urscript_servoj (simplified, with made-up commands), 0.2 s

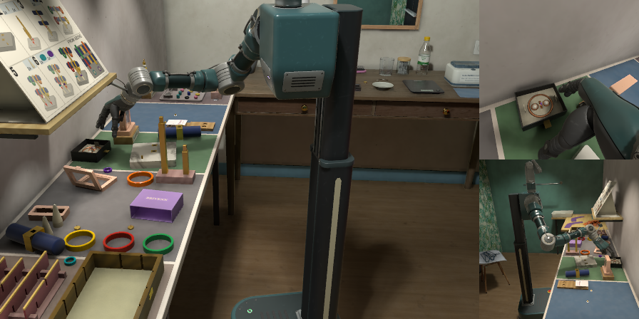R joints 19 46 -23 99 16 -73 93, 589 -340 97, 33 23 -91, 50 -87 -4, 96, tips 15 -13 123, 24 106 124, 6 107 125, -10 40 66, -21 39 59. Torso joints 766. Base. Camera 352 1255 707, -12 -90 -42, -99 14 0
servoj([0.3345, 0.7983, -0.3963, 1.7223, 0.2750, -1.2815, 1.6307])
rq_move(0)
set_thumb([0.015, -0.013, 0.123])
set_index([0.024, 0.106, 0.124])
set_middle([0.006, 0.107, 0.125])
set_ring([-0.010, 0.040, 0.066])
set_little([-0.021, 0.039, 0.059])
set_torso([0.766])
set_base([0.000, 0.000, 0.0000])

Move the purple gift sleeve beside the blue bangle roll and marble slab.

servoj([0.2357, 0.9194, -0.3345, 1.9209, 0.4264, -1.2725, 1.5575])
set_index([0.023, 0.106, 0.124])
set_ring([-0.010, 0.041, 0.066])
set_base([0.000, 0.000, 0.0002])
